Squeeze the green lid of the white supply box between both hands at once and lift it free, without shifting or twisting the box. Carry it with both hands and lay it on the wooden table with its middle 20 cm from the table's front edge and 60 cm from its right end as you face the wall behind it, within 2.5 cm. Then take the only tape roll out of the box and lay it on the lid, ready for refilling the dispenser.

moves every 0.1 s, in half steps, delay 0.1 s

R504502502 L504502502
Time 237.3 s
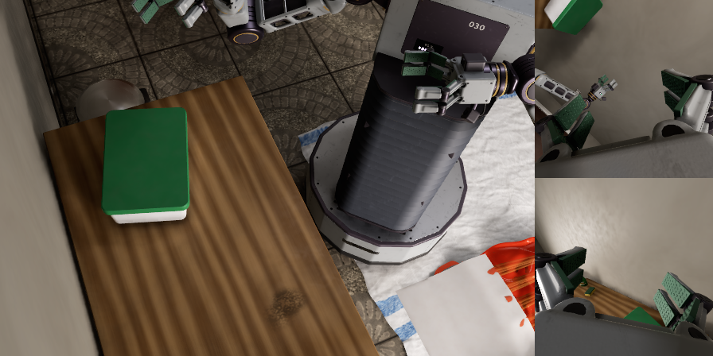C560 R456708457452510413424544547112e502795543 L575709424400508501497469405112e701779404

R499506498504496499500 L491508501494500499500
R493518493513490501500 L471524503486502497500
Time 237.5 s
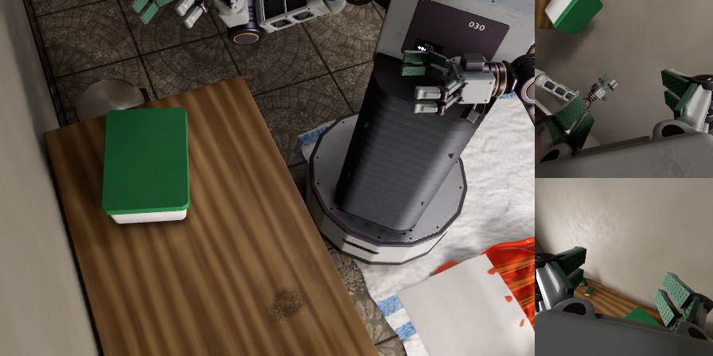C560 R456708457453511413423544547112e501794543 L574709424400508501496467406112e700779404

R485532489518482502500 L449540504479502498500
R480540485523478501500 L436548503472502498485
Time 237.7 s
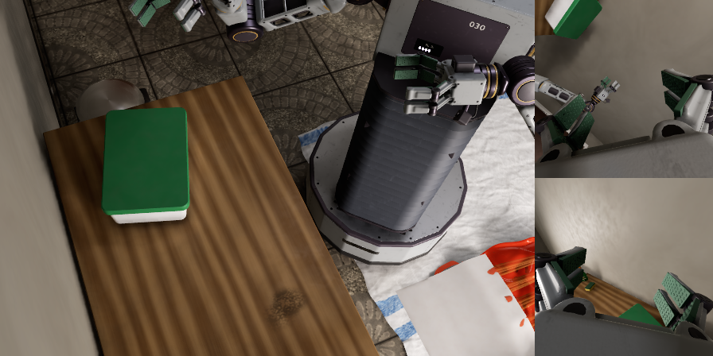C560 R454712456458517411420540545112e501793544 L568714424400509501495460409112e698779404

R477544484527478501500 L430552504469502497500
R479544483527476501500 L429554505469502497476
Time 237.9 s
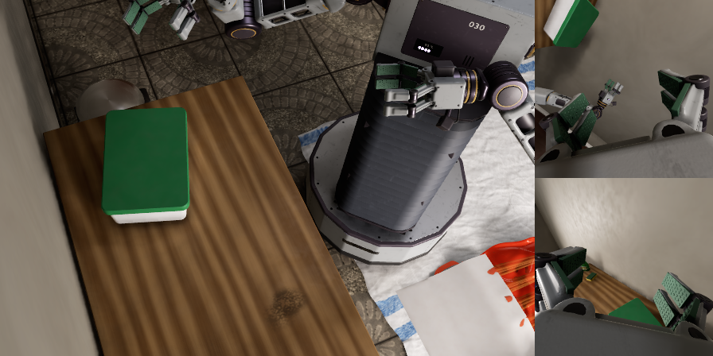C560 R451716454466526410416535542112e499790546 L560719424401511501494449414097e694779404

R479544483527476501500 L429556505468502495500
R479544483528476502500 L427556504468502495476
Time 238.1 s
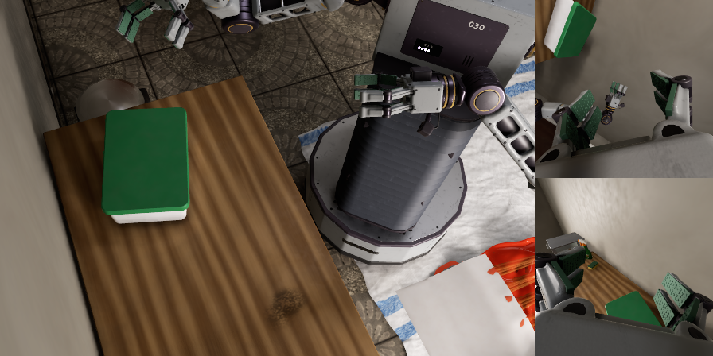C560 R448721452474535410413531537112e497786547 L551725425401512500492440421081e689779404

R479544483528476502500 L426556505468502495500
R479546483527476501500 L426556505468502495476
